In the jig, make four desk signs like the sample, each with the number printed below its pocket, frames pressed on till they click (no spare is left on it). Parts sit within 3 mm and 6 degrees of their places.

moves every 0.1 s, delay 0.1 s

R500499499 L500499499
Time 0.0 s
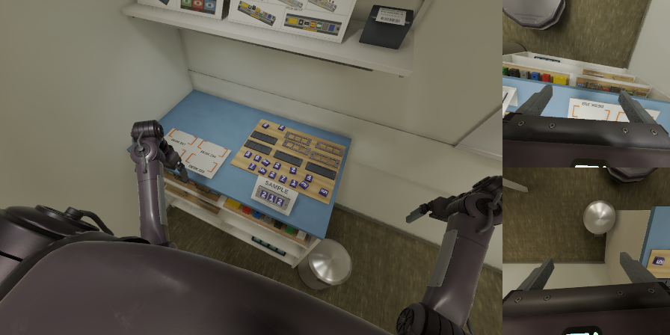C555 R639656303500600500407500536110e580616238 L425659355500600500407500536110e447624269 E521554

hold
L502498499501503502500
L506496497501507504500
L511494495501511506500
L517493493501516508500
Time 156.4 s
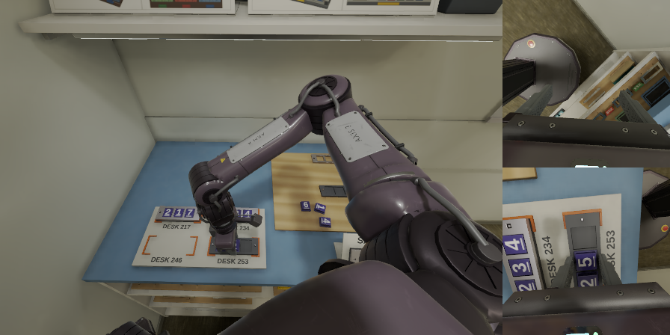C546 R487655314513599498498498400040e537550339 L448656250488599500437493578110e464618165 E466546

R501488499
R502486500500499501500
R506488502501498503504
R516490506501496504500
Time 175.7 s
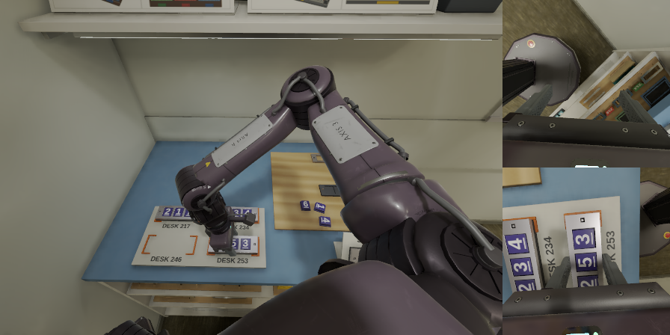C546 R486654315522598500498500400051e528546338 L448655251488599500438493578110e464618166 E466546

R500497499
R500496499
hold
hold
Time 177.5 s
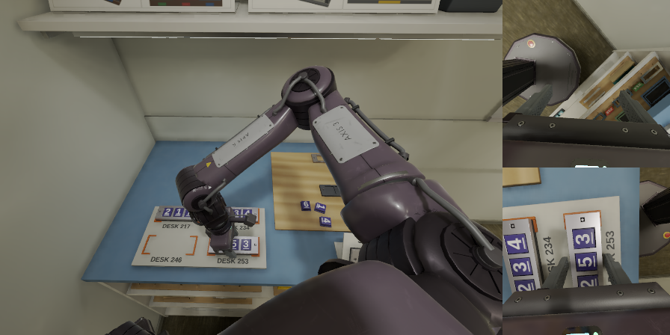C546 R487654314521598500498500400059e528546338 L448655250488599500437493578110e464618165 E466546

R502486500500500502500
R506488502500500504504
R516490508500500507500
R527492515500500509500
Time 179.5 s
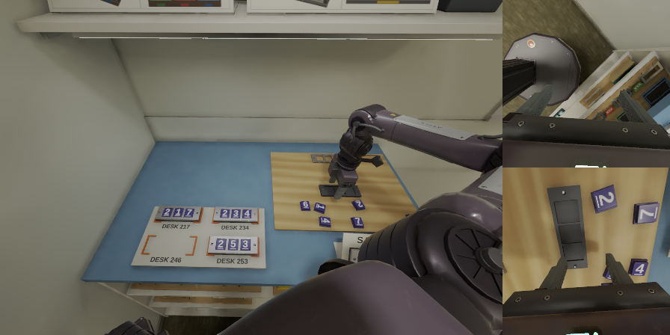C546 R578648364500600499497499400063e608556302 L447655250488599500437493578110e463618166 E466546

R519501510
R509500505
hold
R500499499
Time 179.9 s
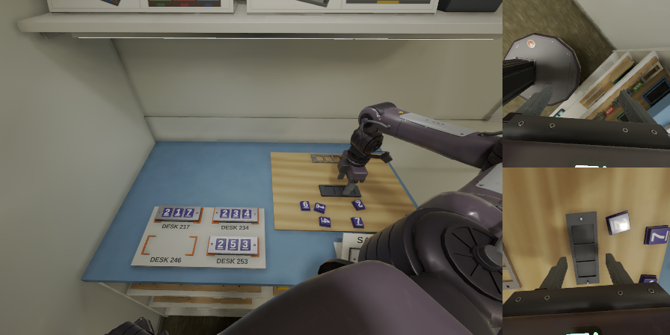C546 R586648368500600500497500400063e608555302 L447655250488599500438493578110e463618165 E466546

hold
hold
R500507500501501500500
R499515500
R499517500
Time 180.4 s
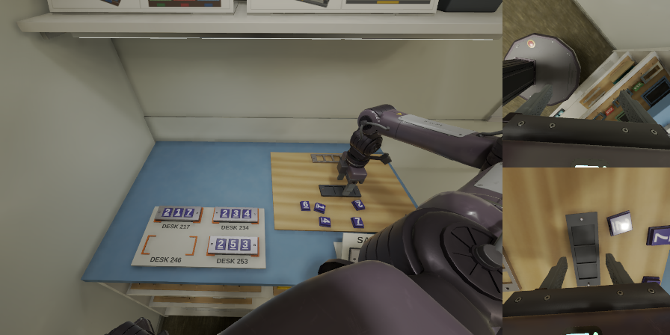C546 R586651368500600500496500400063e608555303 L447655250488599500438493578110e463618166 E466546

R499515500
R500511499
R500506499500500501460
R500502499500500501460
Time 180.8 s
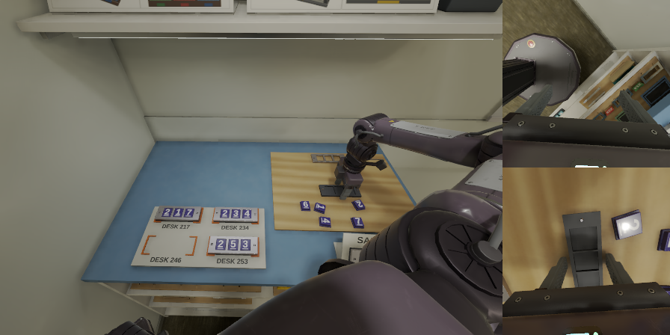C546 R586657368500600500496500400063e606555305 L447655250488599500437493578110e463618165 E466546

R500500499500500500460
hold
R500499498500500500460
R500499499500500500490
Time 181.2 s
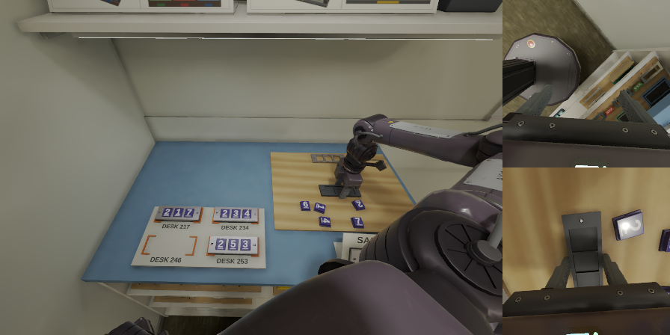C546 R586658369500600500496500400051e606555306 L447655250488599500438493578110e463618165 E466546

R500498499500500500490
R499492499500500500490
R499486499
R497481498
R493479496
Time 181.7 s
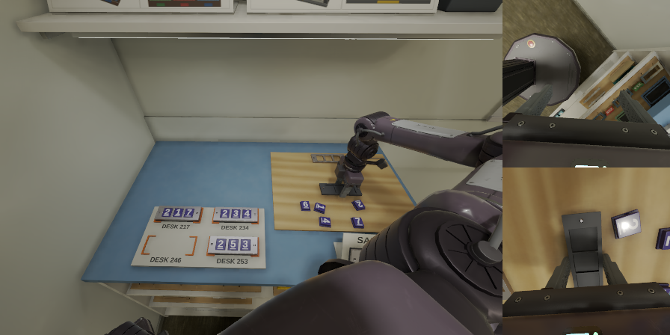C546 R586655369500600500496500400051e606555305 L447655250488599500438493578110e463618165 E466546

R483482492
R472487489
R459492485
R451495482
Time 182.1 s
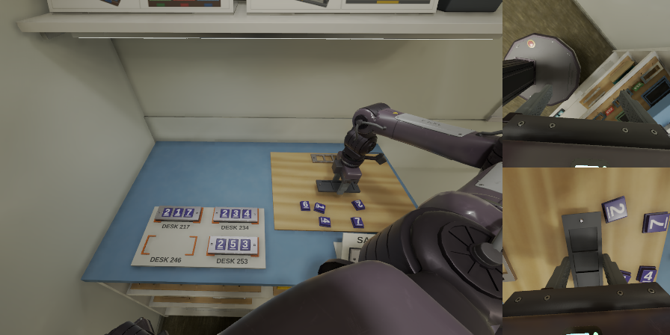C546 R578648366500600500496500400051e607555303 L447655250488599500438493578110e463618165 E466546

R447497480
R445499479500500500500
R445499479
R445499479
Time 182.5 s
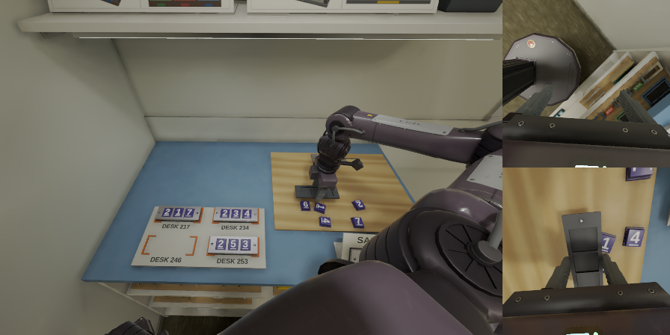C546 R556647358500600500496500400051e604554308 L447655250488599500437493578110e463618166 E466546

R445499479e475493528 Le500500501
R445499480e470491530
R445498481e466491530
R446499478
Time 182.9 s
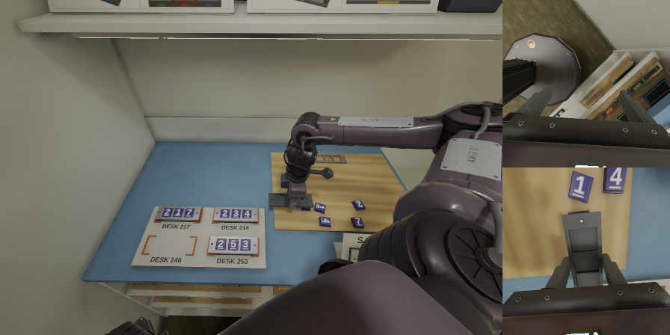C546 R531647350500600501496501400051e593552321 L447655250488599500437493578110e464618165 E466546

R446498479
R445499479
R444499479
R445499480500499500500e445499518
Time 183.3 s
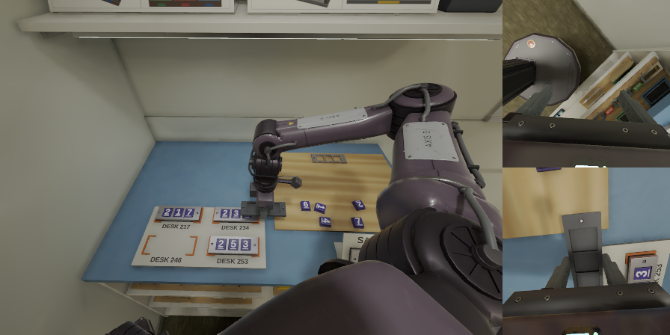C546 R507647340500600500496500400051e574550333 L448655250488599500437493578110e464618165 E466546

R446499480e444498514 Le499500501
R446498479e445500509
R445499479e443501504
R445500479
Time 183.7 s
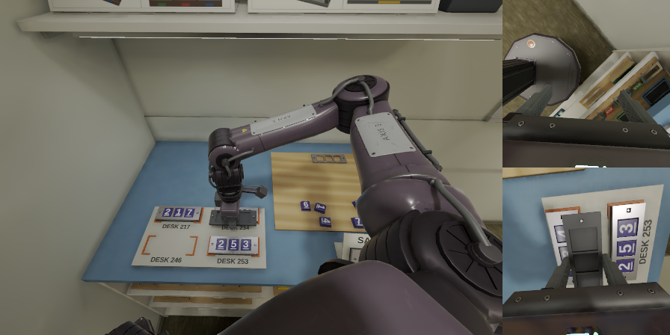C546 R482647332500600500497500400051e550550339 L448655250488599500437493578110e464618165 E466546

R445498479e443500494
R446500480e443495489
R447502481e446499485
R450505481e451506483
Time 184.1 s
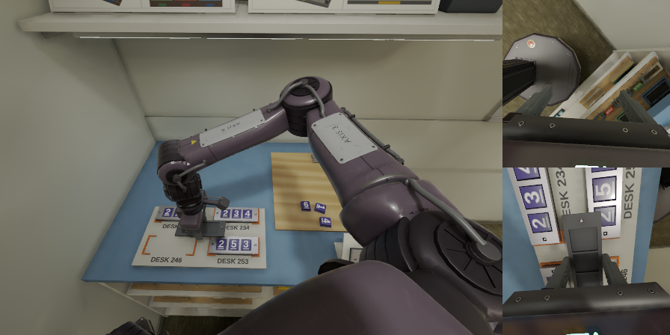C546 R458647323501600500497500400051e524549337 L448656250488599500437493578110e464618165 E466546

R457508483e457507481
R468509488e468508482
R481507493
R492504496
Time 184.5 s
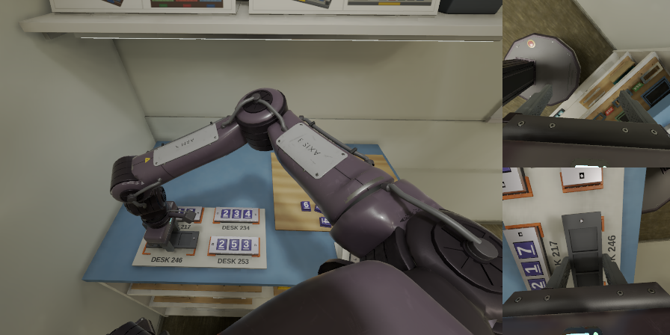C546 R439651316501600500497500400051e505552329 L448656250488599500437493578110e464618165 E466546

R498501499
hold
hold
hold
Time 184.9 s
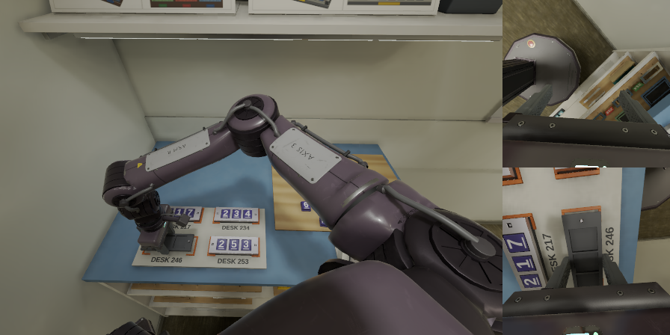C546 R436652315500600500497500400051e503554327 L448656250488599500437493578110e464618165 E466546

hold
hold
R502499500
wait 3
R502504499
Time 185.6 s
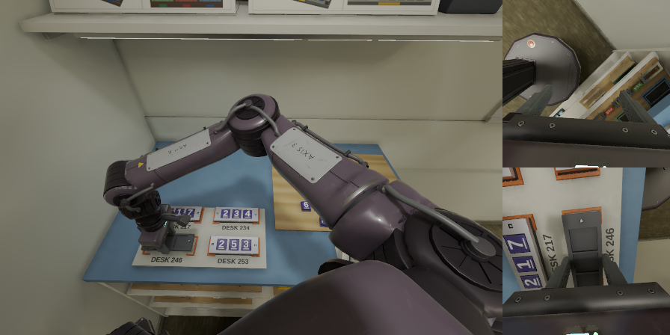C546 R437652315500600500497500400051e503554328 L448656250488599500437493578110e464618165 E466546

R502509499
R502509500
R501507500
R501505500
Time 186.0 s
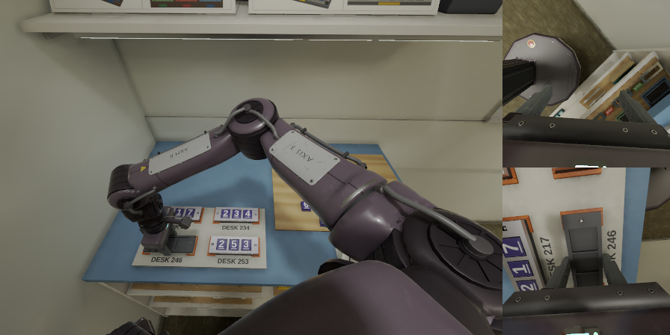C546 R437656315500600500497500400051e503555327 L448656250488599500437493578110e464618165 E466546

R501504499
R501502499500500501500
hold
hold
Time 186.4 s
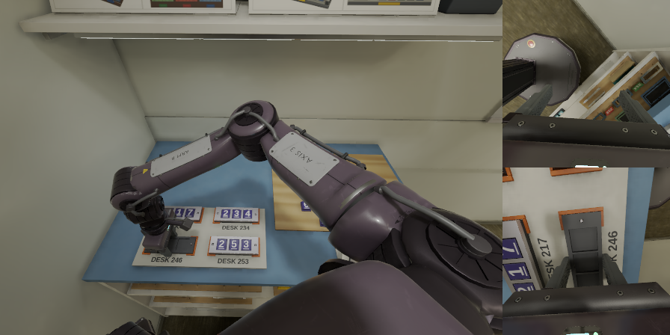C546 R437657315499600500497500400051e503557327 L448656250488599500437493578110e464618165 E466546

hold
R501500500500500500510
R501500500500500500508
hold
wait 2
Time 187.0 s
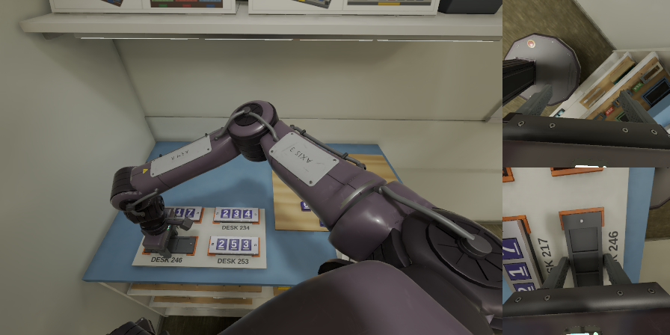C546 R437657316500600500497500400061e503557327 L448656250488599500437493578110e464618165 E466546

hold
R501496499
R501490499
R502485500
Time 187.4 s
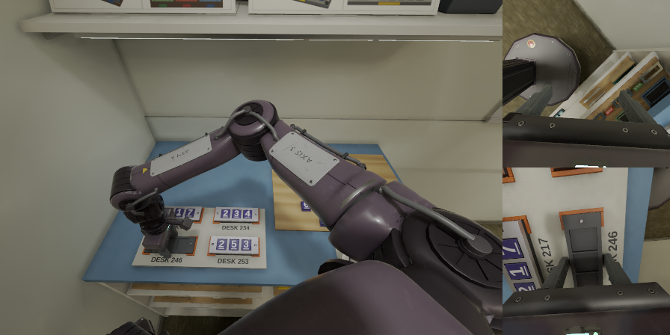C546 R437656315500600500497500400059e503556327 L448656250488599500437493578110e464618165 E466546

R505482500
R513482502500500500484
R525486505500499500500
R538490509500498500500e533488516
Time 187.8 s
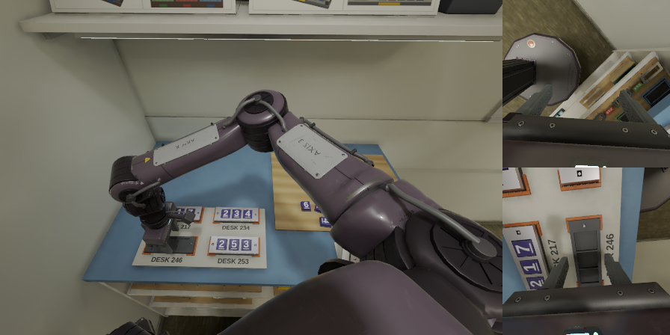C546 R441649316500600500498500400059e507553330 L448656250489599500437493578110e464618165 E466546

R550494511500498500500
R557497512500498500500
R559499512500498500500
R559499513500498499500
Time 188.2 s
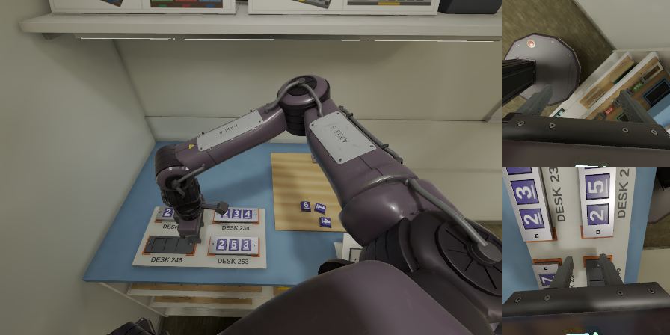C546 R463647321499600501501501400043e526549337 L448656250489599500437493578110e464618165 E466546

R559500513500498499500e556495503
R559500513500498500500e559494498
R560499513500498500500
R560500512499498499500
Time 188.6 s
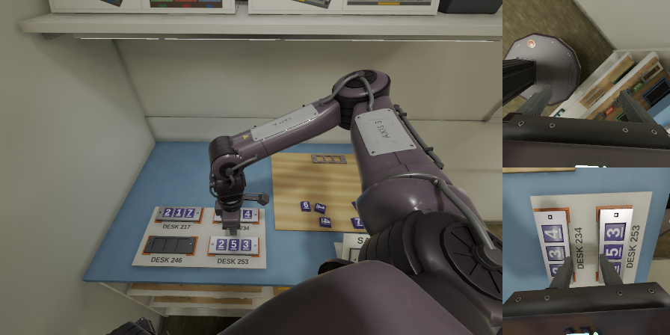C546 R489647327499600501504501400043e552547339 L448656250489599500437493578110e464618165 E466546

R559500512500497499500
R558499512
R559499512500498499500
R559499513500498500500
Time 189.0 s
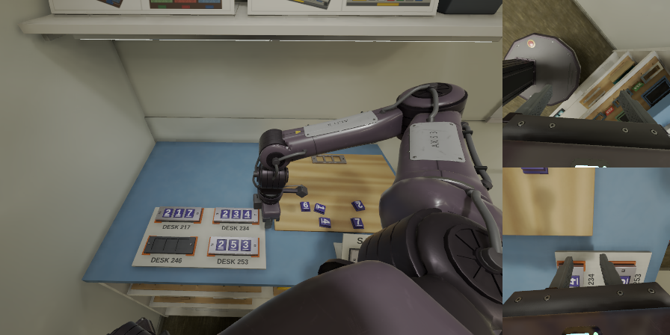C546 R516647333500600500507500400043e580549330 L448656250488599500438493578110e463618165 E466546

R559500513500498500500
R559500512500498499500
R559499512500498499500e535515455
R558499512501498500500e528511457
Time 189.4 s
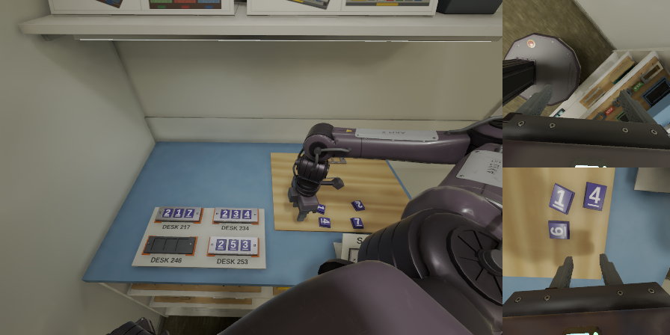C546 R542648339499600500511500401043e602554311 L447656251488599500438493578110e463618165 E466546

R558500512501497500500e521501463
R559500513500497499500e515495470
R559499513500498499500e511491476
R558499513501498499500e508488480 Le498499500
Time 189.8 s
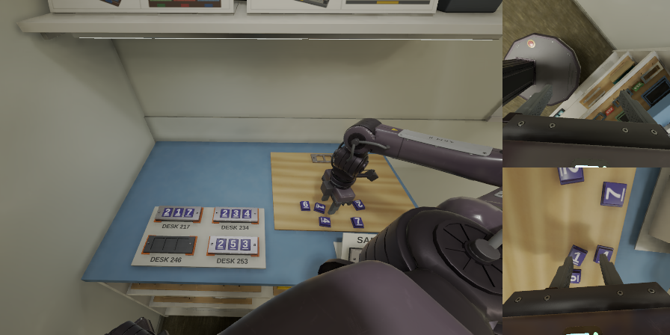C546 R568647346499600500514500401043e612555294 L447656251488599500437493578110e463618166 E466546

R557501512501498499500
R551502511500498500500
R541502509
R529502505
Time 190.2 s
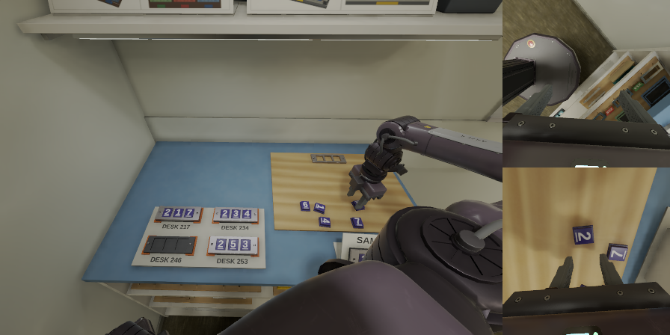C546 R592648351499600499517500402043e615552287 L447656251488599500438493578110e463618166 E466546

R515501502501499499500
R506500500
hold
hold
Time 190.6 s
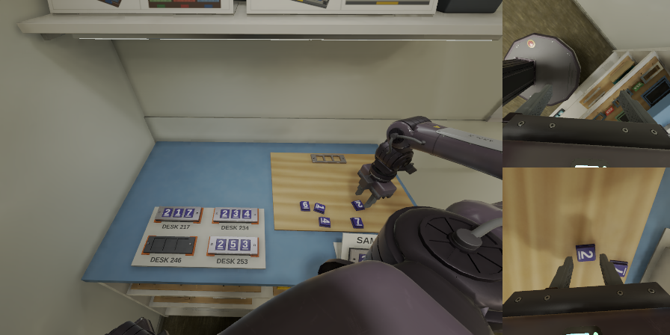C546 R598649352500600500518500402043e615551286 L447656251488599500437493578110e463618165 E466546

hold
hold
hold
R498499499
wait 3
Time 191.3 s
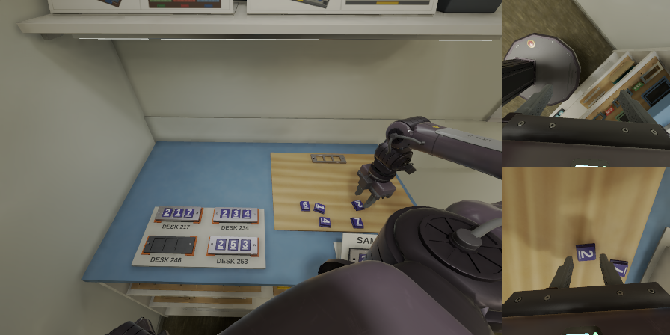C546 R598649352500600500518500402043e615551287 L447656251488599500437493578110e463618165 E466546

R499505498
R499512499
R499515499
R499513499
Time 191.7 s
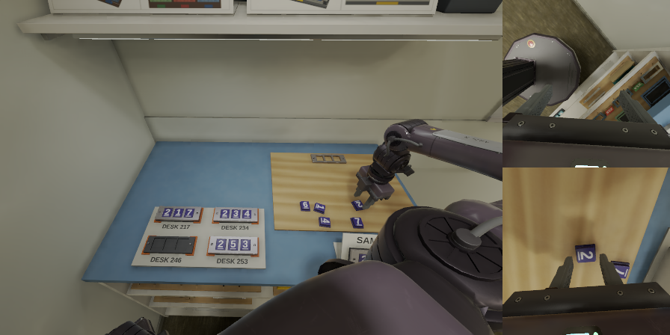C546 R598652352500600500518500402043e614551288 L447656251488599500437493578110e463618166 E466546

R500509499
R500505498500501500460
R500502499500501500460e500505501
R500500499500500500460e500504500
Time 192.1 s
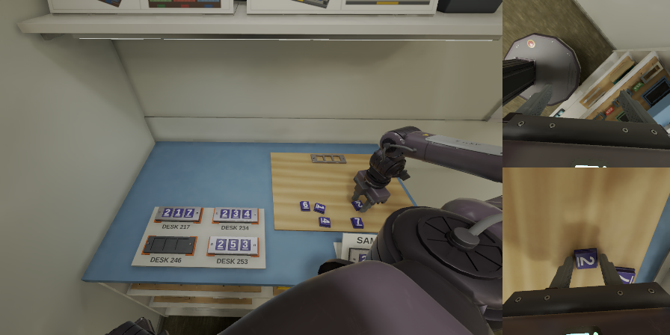C546 R597657352500600500518500402043e614551290 L447656251488599500437493578110e463618165 E466546

hold
R500498499500500500464
hold
R499498499
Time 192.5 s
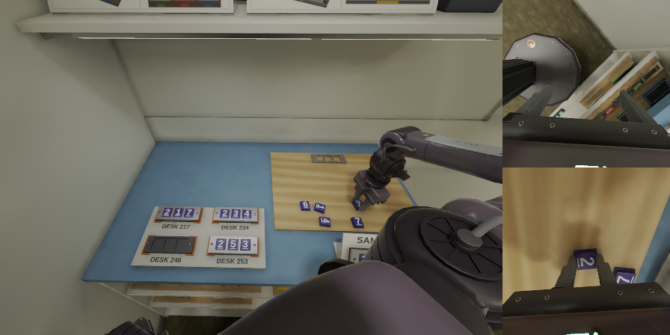C546 R598656352500600500518500402032e614552289 L447656251488599500437493578110e463618165 E466546

R499493498
R500487498
R498483498500498500500
R493483498500496500500
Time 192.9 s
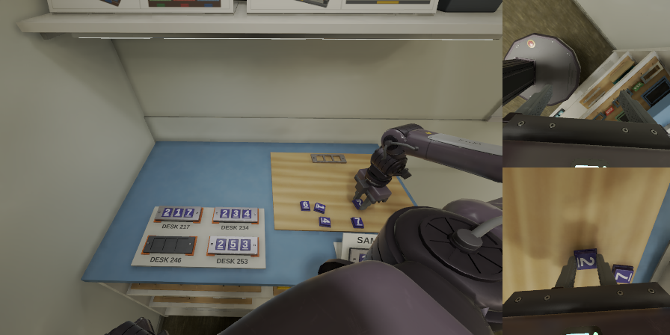C546 R598654352500600500518500402032e614552288 L447656250488599500437493578110e463618165 E466546

R482485495500492500500
R470488492500486500500
R457493490500479500500
R448496488500474500500
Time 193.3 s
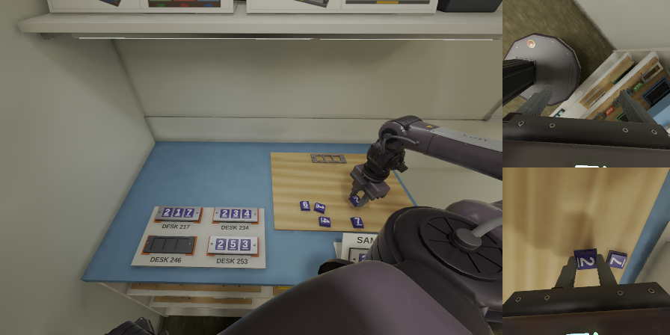C546 R590647351500600500531500405032e614551287 L447656251488599500438493578110e463618166 E466546

R443498487500472500500e495505518
R442499487500472501500
R442499487500472501500
R442499486500472500500
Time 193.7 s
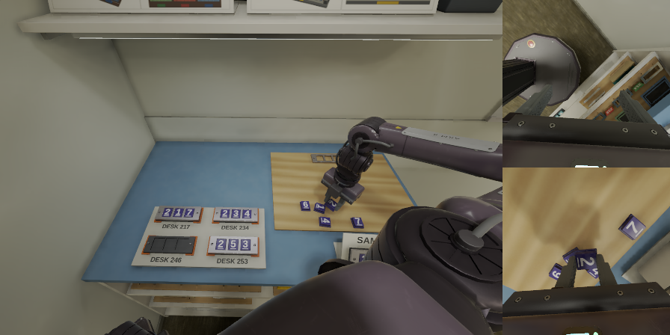C546 R566647346500600500567500425032e612552295 L447656251488599500437493578110e463618166 E466546

R442499486500472500500
R442499486500471500500
R443499487500472500500
R442499487500472501500
